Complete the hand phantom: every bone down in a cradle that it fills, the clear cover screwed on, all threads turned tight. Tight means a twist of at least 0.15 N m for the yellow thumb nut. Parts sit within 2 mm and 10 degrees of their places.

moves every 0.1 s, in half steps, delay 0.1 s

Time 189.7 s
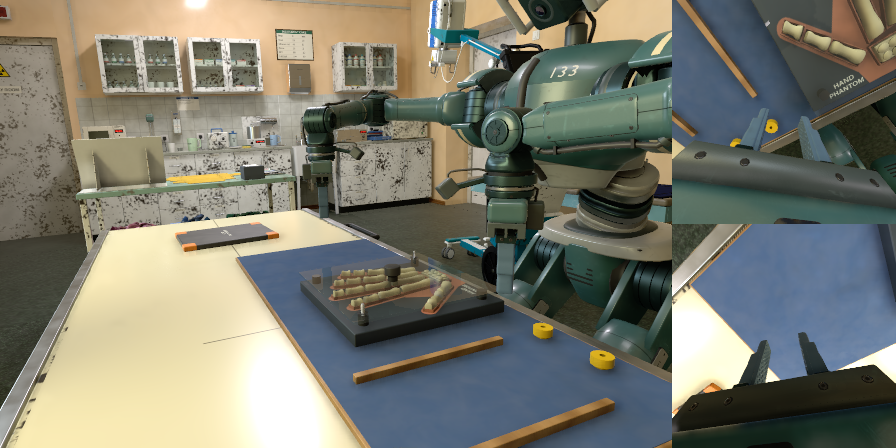C513 R493549505500600500503500400040e530487570 L563560398500600501539499592042e607495341

L544544465
L524536482
L510524493
L502512499
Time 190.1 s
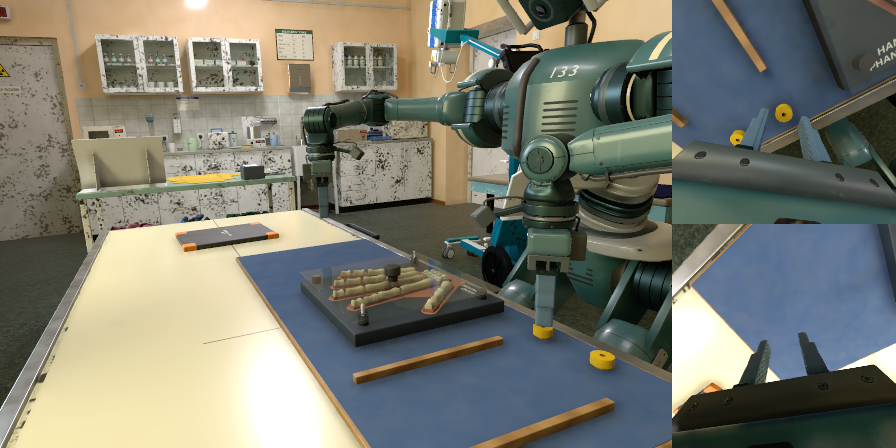C513 R493549505500600500502500400040e530487570 L572569392501600501539499592042e622499338

hold
L500500500
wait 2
L500508500500498500497
L501518502500498500494
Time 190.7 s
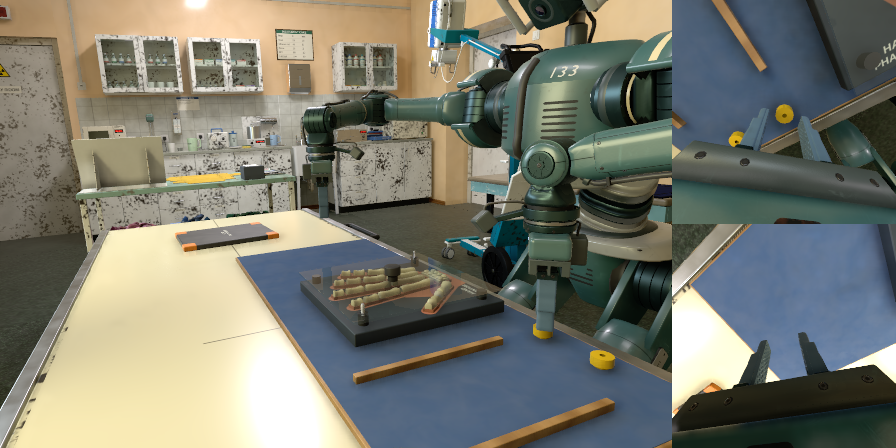C513 R493549505500600500503500400040e530487570 L572569392501600501539499592042e622499338

L501522502500500500500
L500520500500500500497
L500516500e497500500
L498510501500500500486e493496500
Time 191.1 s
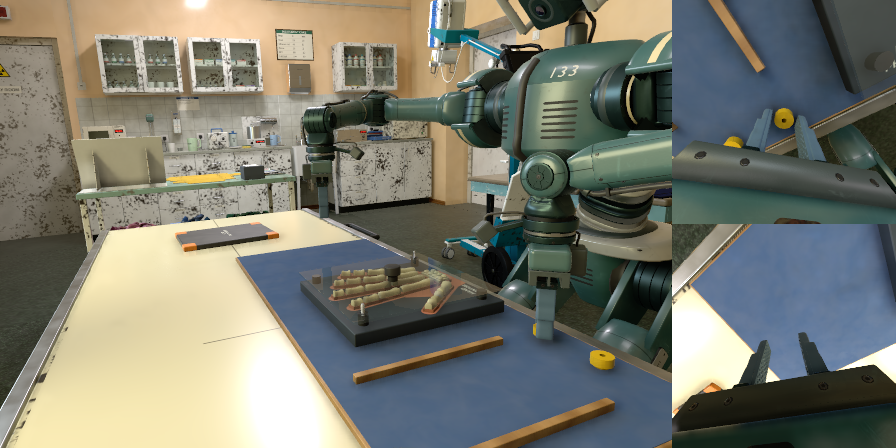C513 R493549505500600500503500400040e530487570 L572573392501600501538499592033e621501338

hold
L500502500
hold
L500500500
